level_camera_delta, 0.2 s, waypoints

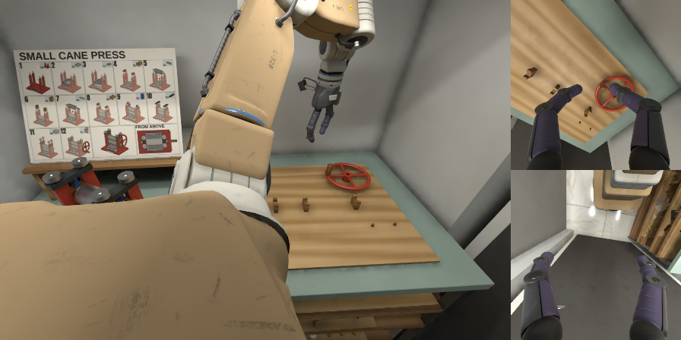R 349 181 -249, 0 100 0, -17 0 99, 126, tips 0 -74 146, 0 74 147. L 183 306 594, -1 100 8, 67 -5 74, 41, tips 0 29 146, 0 -29 146. Base. Head 80 36. Camera 479, 0 59 81, 100 0 0

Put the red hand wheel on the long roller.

R500500500500500500500 L500500500500500500501t500500500i500500500 B500521466
